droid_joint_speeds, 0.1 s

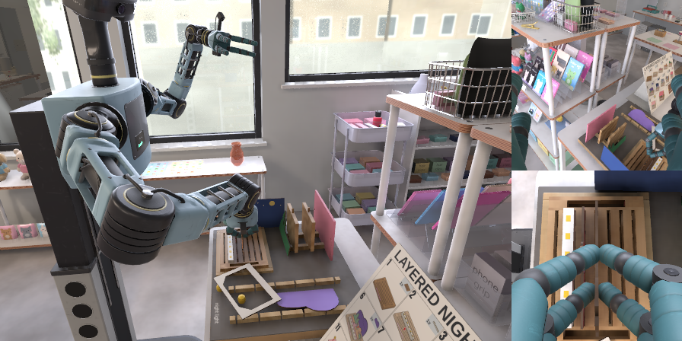R joints 66 62 -92 120 -89 47 -131, 380 -94 117, 0 58 -82, 100 0 1, 0, tips 19 -4 131, 19 9 131, -19 7 132, -19 -8 132. L joints 24 65 32 123 -69 72 -89, 416 267 584, 67 -72 -19, -71 -70 10, 112, tips 19 66 131, 19 -66 131, -19 -66 131, -19 66 131. Torso joints 835. Base. Camera 352 -891 637, 8 92 -39, 99 -10 -2

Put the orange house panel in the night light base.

[-0.05, 0.00, 0.01, 0.00, 0.02, -0.09, -0.03, 1.00, 0.000, 0.000, 0.000, 0.000, 0.000, 0.000, 0.000, 0.000, 0.000, 0.000, 0.000, 0.000, 0.00, 0.00, 0.00, 0.00, 0.00, 0.00, 0.00, 0.00, 0.000, 0.000, 0.000, 0.000, 0.000, 0.000, 0.000, 0.000, 0.000, 0.000, 0.000, 0.000, 0.000, 0.000, 0.000, 0.00]
